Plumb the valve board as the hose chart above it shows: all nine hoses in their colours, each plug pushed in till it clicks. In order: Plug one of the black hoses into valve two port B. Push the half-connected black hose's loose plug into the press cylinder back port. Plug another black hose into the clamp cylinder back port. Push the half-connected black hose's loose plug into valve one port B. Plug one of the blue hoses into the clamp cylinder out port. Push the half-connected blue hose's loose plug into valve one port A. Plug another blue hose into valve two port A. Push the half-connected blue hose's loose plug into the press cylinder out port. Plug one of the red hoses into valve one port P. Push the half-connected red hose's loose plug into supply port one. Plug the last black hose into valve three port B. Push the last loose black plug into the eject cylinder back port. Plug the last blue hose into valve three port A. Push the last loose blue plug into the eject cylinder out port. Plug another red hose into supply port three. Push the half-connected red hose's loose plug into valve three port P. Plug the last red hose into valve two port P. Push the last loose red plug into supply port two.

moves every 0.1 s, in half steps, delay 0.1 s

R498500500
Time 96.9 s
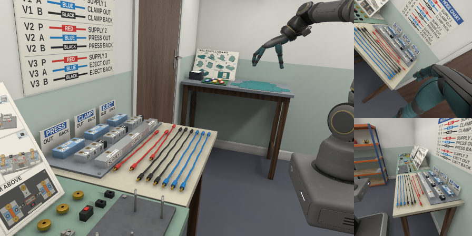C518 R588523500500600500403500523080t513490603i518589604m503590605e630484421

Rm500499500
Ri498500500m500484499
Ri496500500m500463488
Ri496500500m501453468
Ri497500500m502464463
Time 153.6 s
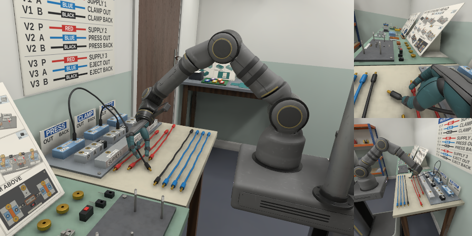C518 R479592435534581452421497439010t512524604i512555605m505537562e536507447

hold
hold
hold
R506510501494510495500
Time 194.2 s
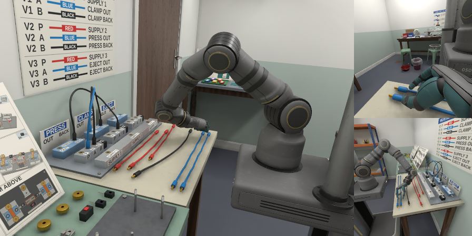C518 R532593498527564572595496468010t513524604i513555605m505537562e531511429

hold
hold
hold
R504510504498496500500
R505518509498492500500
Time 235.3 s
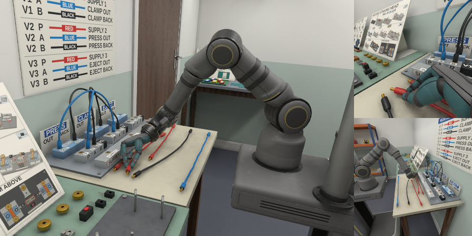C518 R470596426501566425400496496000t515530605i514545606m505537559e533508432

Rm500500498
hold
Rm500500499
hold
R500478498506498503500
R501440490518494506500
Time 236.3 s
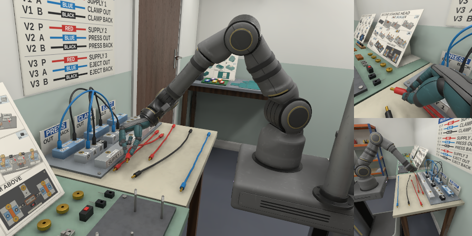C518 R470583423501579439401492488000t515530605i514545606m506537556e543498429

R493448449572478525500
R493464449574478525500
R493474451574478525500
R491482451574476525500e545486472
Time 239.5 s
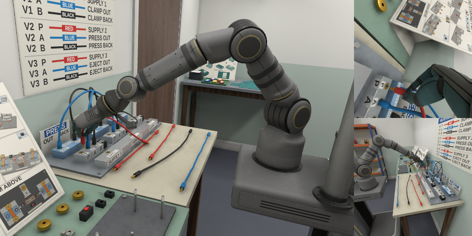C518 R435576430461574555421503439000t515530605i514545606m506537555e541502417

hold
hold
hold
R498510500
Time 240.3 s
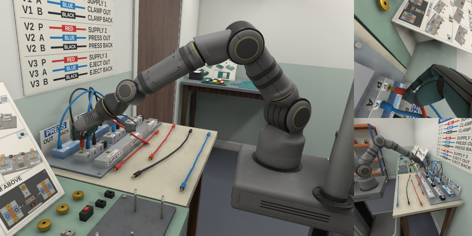C518 R434579430462574555420503440000t515530605i514545606m506537555e540503417

R491510505
R491508505
R491508505
R496508504
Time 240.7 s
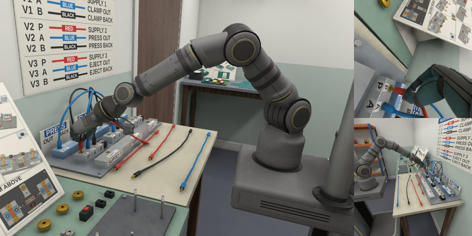C518 R433580431462574555420503439000t515530605i514545606m506537555e539504418

R500508502
hold
hold
hold
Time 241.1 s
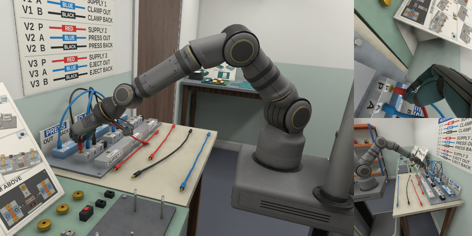C518 R432581431461574555421503439000t515530605i514545606m506537555e538505418

Rm500500501
hold
Rm500500502
hold
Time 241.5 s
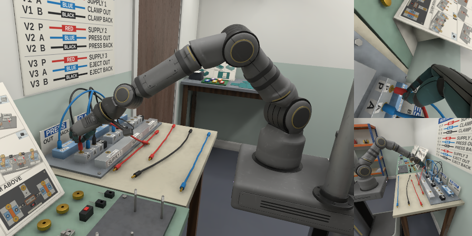C518 R432581431461574555421503439000t515530605i514545606m506537556e538505418

hold
hold
hold
hold
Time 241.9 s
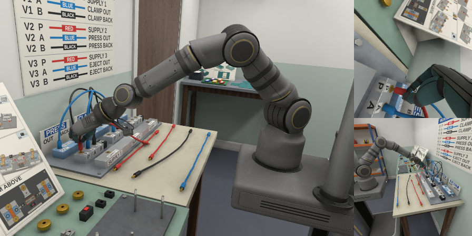C518 R432581431461574555421503439000t515530605i514545606m505537557e538505418

hold
hold
R504508504500500502500
R506512505500500504500
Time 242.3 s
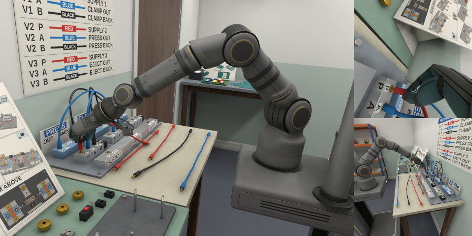C518 R432581431461574555421503439000t515530605i514545606m505537557e538505418

R508516505
R506518503
R504520502
R504524502498500500500t499510497i502488496
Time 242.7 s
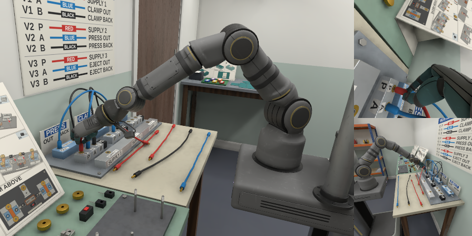C518 R433583431460573555420501439000t514530605i514545606m505537557e538504421

R504526502t500511497i503487496
R504528502t501512497i503485495m500500499
R502526504
Rt501509497i499489496
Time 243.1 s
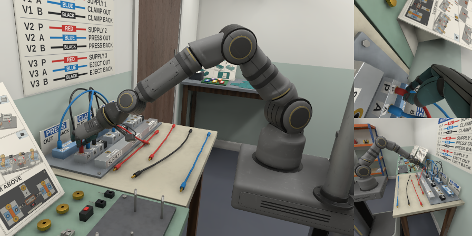C518 R434585430459573554421500439000t511529605i518544606m506537557e537504422

hold
Rt505510498i498492497m500500501
hold
hold
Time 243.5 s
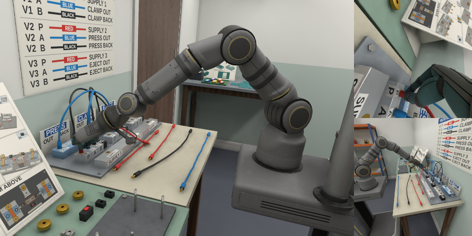C518 R434587429459574554421501439000t512531605i515540605m506537557e537505423

hold
hold
hold
hold
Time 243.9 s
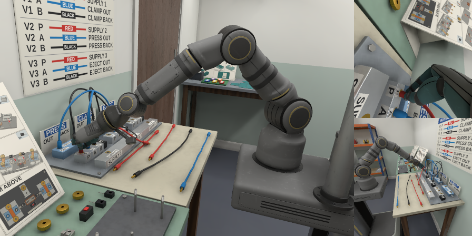C518 R434586430460574554421501439000t512532605i514541605m505537558e537505423

hold
hold
hold
hold
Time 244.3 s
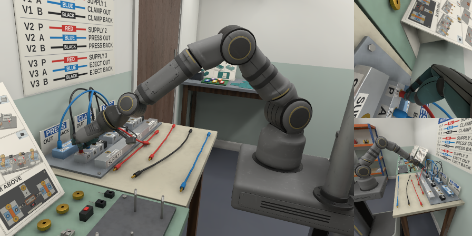C518 R434586430460574554421501439000t512532605i514541605m505537558e537505423

hold
hold
R497500508
R500496502t502507498i501495498m500500501
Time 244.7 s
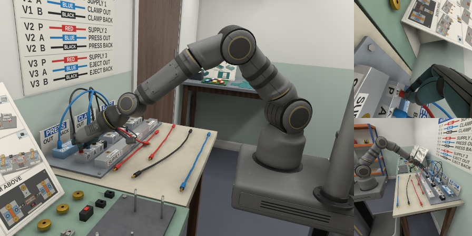C518 R434586430460574554421501439000t512532605i514541605m505537558e537505423

R497488508496500498500t501501499i499503500m500500503
R493478513492500497500t501495500i499510501m500500504
R490474517492500497500t501493499i499512500m500500504
R490476515t500504499i500499500
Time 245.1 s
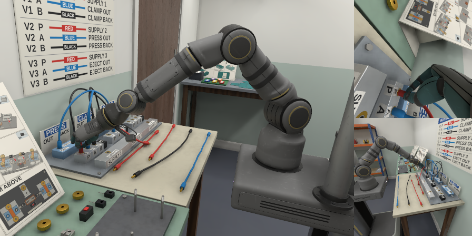C518 R434585430461576552421501439000t513530605i514546605m505537561e537504423

R495488510t500511498i501489498m500500499
Rt501512498i502486497m500500497
Rt499500500i500498500m500500501
R500500504t500507498i501493498m500500501
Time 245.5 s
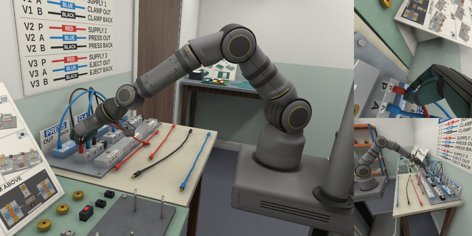C518 R433583431461577551421500439000t513531605i514546606m506537560e538504424

Rt500511496i502489496m500500498
R500502504m500500497
Rt500513496i502487495
R500502502t500511497i501489496m500500497
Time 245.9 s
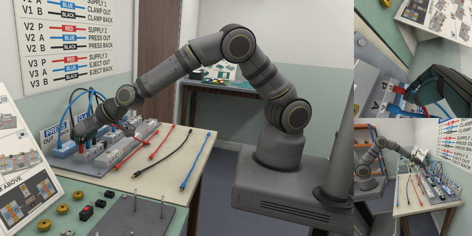C518 R433583432461577551421500439000t514530605i514546606m506537559e537504424

R502506502t500512496i502488496
R504508502t501513496i503486495m500500497
R504512502t501516494i503484493m500500497
R504514502t501518493i503482492
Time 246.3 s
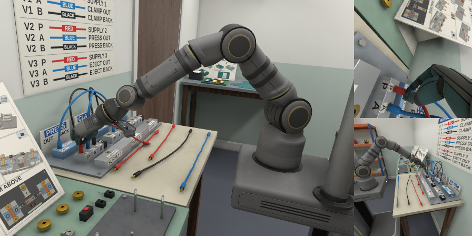C518 R433583432460576551421500439000t514530605i515545606m506537556e537504424

R502518502t499513496i500488495
R502518502t500509497i501490497
R502520502m500500502
R502522502m500500503
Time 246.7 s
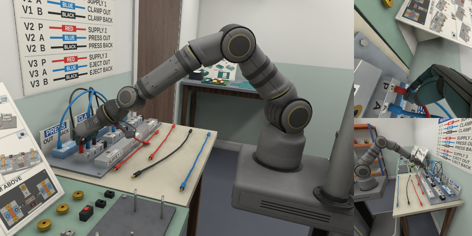C518 R433584431460576551421499439000t513531605i513546606m506537554e537504425

R502522504t501510497
hold
Rm500500501
hold
hold
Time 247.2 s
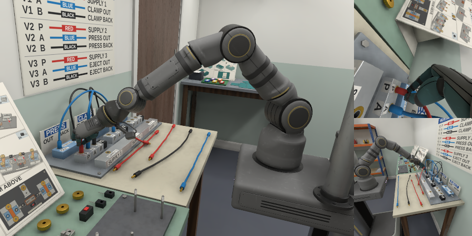C518 R434584431460576551421499439000t511531605i513546606m506537558e537504425

R502512504
R502504504
R502498504
R502492504
hold
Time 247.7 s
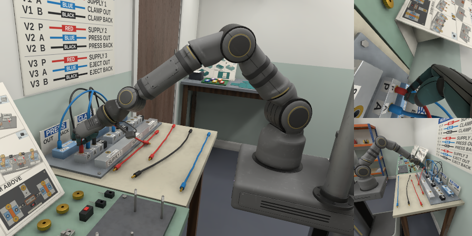C518 R434584431460576551421500439000t511531605i514546606m506537558e538504425

hold
Rt502505499i501494498m500500501
R504490502t501498499i499503499m500500503
R526466503499498494500t501493500i498510500m500500504
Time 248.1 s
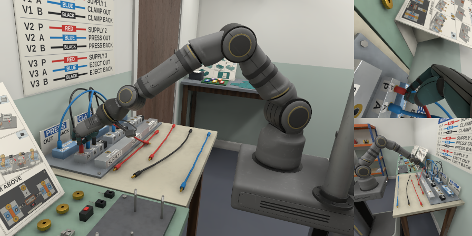C518 R434583431461577551421500439000t512531605i514546606m506537558e538503424

R548440503497496486500t501492500i499509499e548462477
R565428512493488467500i499507498e555460475
R572432525489482451500t500497500i500502499
R571448537486478436500
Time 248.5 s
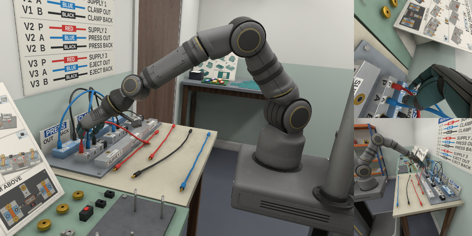C518 R440576432465580549422505437009t513524605i513555605m506537562e544499422

R572462547487476430500
R573476553487476426500
R577488556487476426500
R581498556485476424500
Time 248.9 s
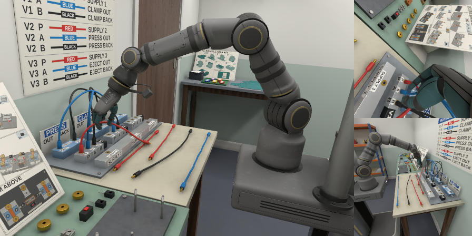C518 R452570438489591540436525427010t513524605i513556605m506537562e544498424

R585504558485476424500
R586516563485474424500
R582528566485476428500
R556552568488480439500
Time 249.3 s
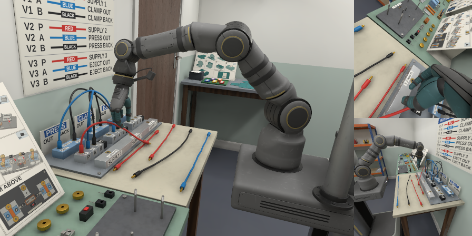C518 R466570446522592534460540417010t513523605i513555605m506537562e537504431

R526572565490484453500
R497574552493490469500
R480564536
R482540520
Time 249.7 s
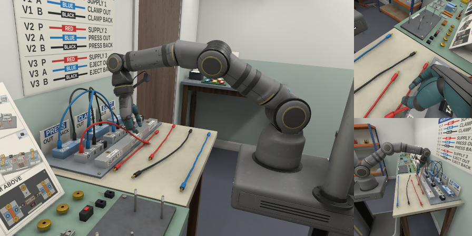C518 R473579456544584531481543412010t513523605i513555605m506537562e527518439

hold
R496508504
hold
hold
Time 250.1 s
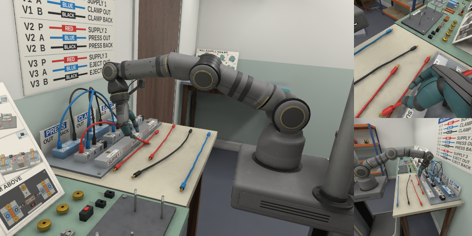C518 R470584458546583531483543411010t513523605i513555605m506537562e523526442

hold
R514502503500486502500
R524504504500470502500e508472475
R523506510498454504500
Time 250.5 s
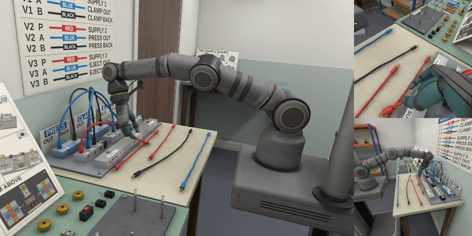C518 R470585459545583532484543411010t513523605i513555605m506537562e524526442

R517506514497442506500
R514506517497436508500
R514504517497432508500
R517504516497430508500
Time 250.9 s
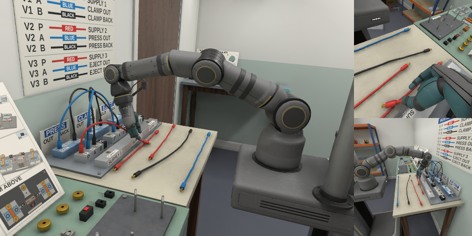C518 R473586461532585542509541409010t513523605i513555605m506537562e525522439

R515506515497432506500
R511512511497444506500
R507518509498460504500
R503516506500476502500
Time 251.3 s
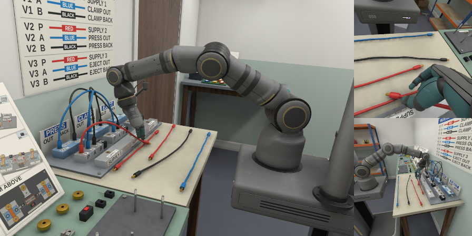C518 R475587463512586549539541418010t513523605i513555605m506537562e527517436

hold
R502504502500496500500
hold
hold
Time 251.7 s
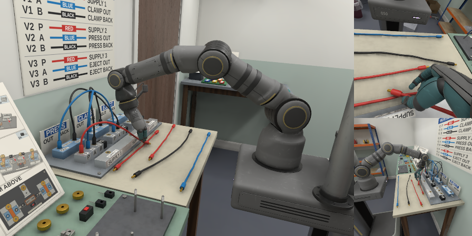C518 R475589464506587550547541422010t513523605i513555605m506537562e528516435

hold
R501506506498502502500
R503516510
R503524514
R502526516t500503500i500498500
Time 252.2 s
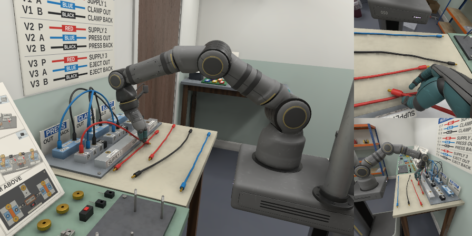C518 R475590465506587549547541422010t513523605i513555605m506537562e528516436

R501522514t500506500i500496500
R501516510
R499510506t500505500i500496500
Rt500505500i500496500
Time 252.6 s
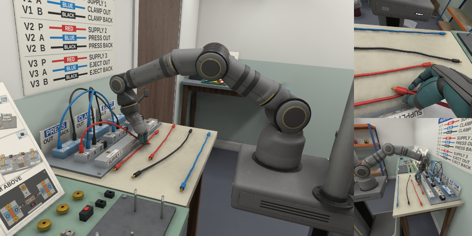C518 R476594467506587549546541421004t513528605i513553605m506537562e527518437

R502504502t500505500i500496500
Rt500505500i501495500
Rt501504499i501496499
R500498500t501510497i502489497m500500498
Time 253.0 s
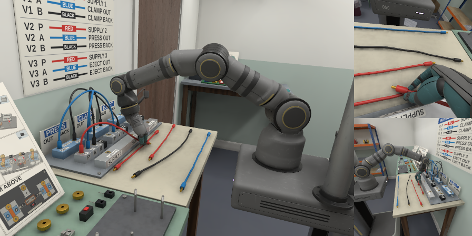C518 R476595467506587549546541421000t513532605i513550606m506537562e527518437

R500492500t501513496i502488496m500500497
R502480498500500502500t501512496
R511452489497504506500t501510497i501490497m500500497e521462486
R518426476495510514500e542434480
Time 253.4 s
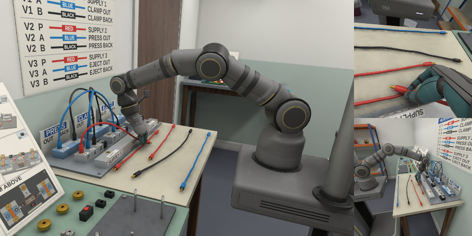C518 R476594467506587549546541421000t513534605i514548606m506537559e527517437

R512414455489522527500m500500497e560416478
R496416437484532543500t501509497i501492497
R479434430479540552500m500500497
R465452428478544556500
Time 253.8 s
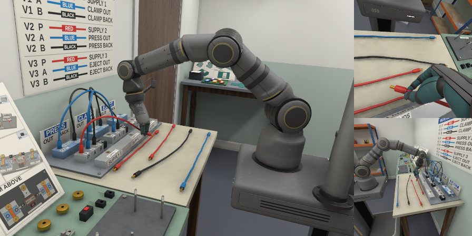C518 R477582461498590545533542416000t512533605i513547606m506537556e535506434

R454470431476546558500t501510497i502490497
R450480433476546558500t501511496i502489496
R448488439476546560500t501512496i502488496
R449494445478546560500t501510497i501490497
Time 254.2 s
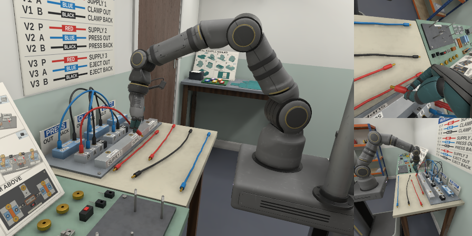C518 R470576449479591536498537407000t512533605i514548606m506537554e546496432

R450498451478546560500t501509497i501492497m500500502
R456500458478544558500
R469500471483536547500i501491497m500500503
R479502484489526535500
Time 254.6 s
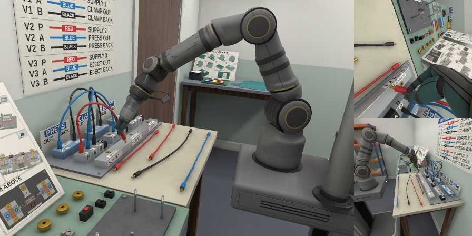C518 R460575440458585533465519408000t512534605i513548606m506537556e553491433

R487502491492520525500
R489500493492516521500
R493504491492514517500e503500494
R493506493492514517500m500500499e496504461
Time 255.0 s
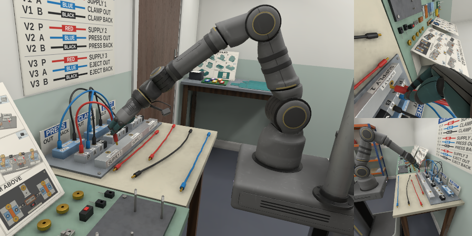C518 R457575437449579534451506413000t512533605i513547606m506537557e555490434

R497516494493514513500e486512420
R494506497495514514500m500500498e483524382
R492486497496512518500e494528375
R490470495498512520500e504524398
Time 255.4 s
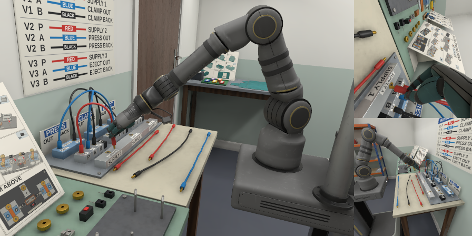C518 R457578436446577535444498417000t512533605i513547606m506537556e553492425

R492472495498510520500e507520424
R494482497496510518500m500500501e504522438
R496488498496510516500e502526442
R496490498494512516500e501526446
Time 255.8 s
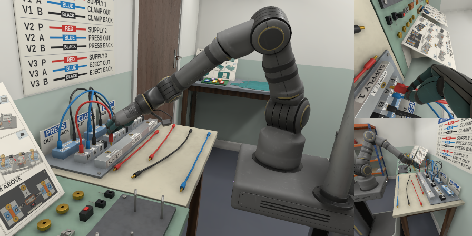C518 R455574435441571537440491421000t512533605i513547606m506537556e553496411

R496492498495510514500m500500499e501526450
R498506498497508512500e494532453
R500520498497506508500
R500522498499504506500
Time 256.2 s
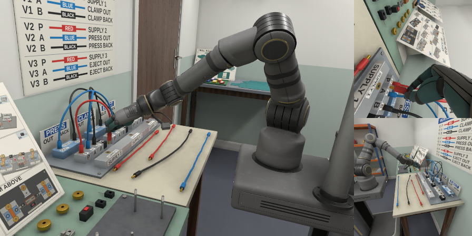C518 R455573435438568538436484424000t512533605i513547606m506537556e553500402

R500514500
hold
hold
hold
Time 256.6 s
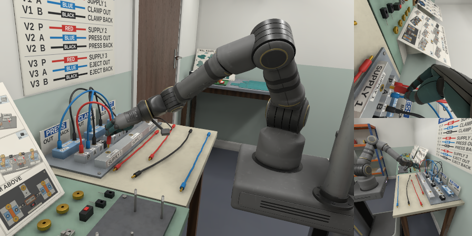C518 R455576434436566539436483426000t512533605i513547606m506537555e552503399

R503512506e494518483
R507522509e487532471
R505524509e485538466
R499518506e487534473
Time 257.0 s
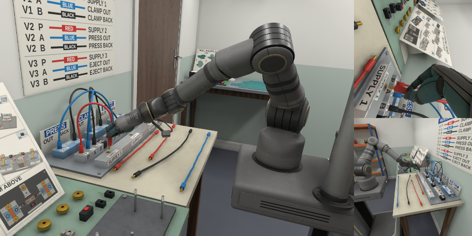C518 R455578435437566539436483425000t512533605i513547606m506537555e551505397

R493512505e488530479
R492510503e488528483
R490508503e490528483
R490508503e489528485
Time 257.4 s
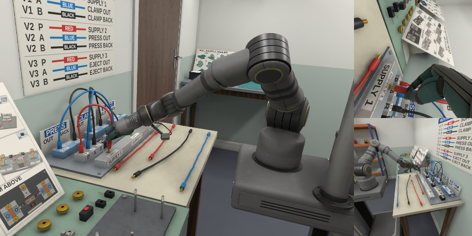C518 R455580435436566539436483425000t512533605i513547606m506537555e549510393

R494508501e494526483
R500506502e498522484
Re499516488
R502504502
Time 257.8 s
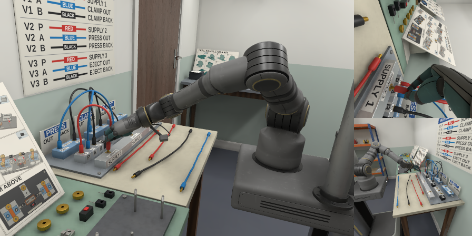C518 R454581435436566539436483426000t512533605i513547606m506537555e548514391

Rm500500501
hold
hold
R498506500502500496500m500500501e501508494
R496510498507500493500e501516488
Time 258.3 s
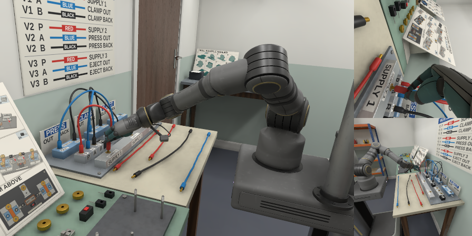C518 R454581435436566539436483425000t512533605i513547606m506537556e548516390

R496514498507500493500m500500501e500522484
R498518498e498526482
R502520502e496530483
R502522502e496532483
